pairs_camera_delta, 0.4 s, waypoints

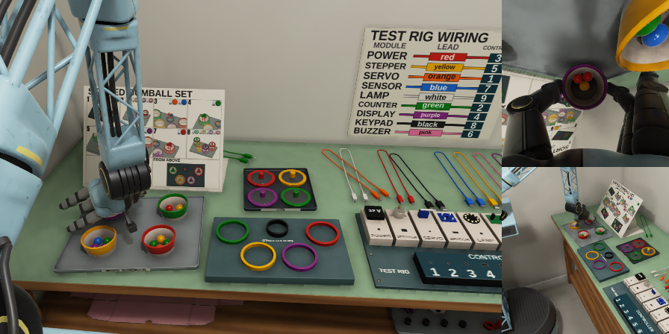R -369 95 994, -43 28 86, -82 27 -50, 69, tips 0 -48 176, 30 103 173, 0 44 178, -30 103 173. Camera 679, 1 -84 -54

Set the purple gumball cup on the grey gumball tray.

position x=-24 y=-22 z=+29 rotation rx=+9.4 ry=-3.1 rz=+4.9 grip=-15 thumb thumb_x=+0 thumb_y=+10 thumb_z=-1 index index_x=+0 index_y=+6 index_z=-4 middle middle_x=+0 middle_y=-16 middle_z=-2 ring ring_x=+0 ring_y=+6 ring_z=-4
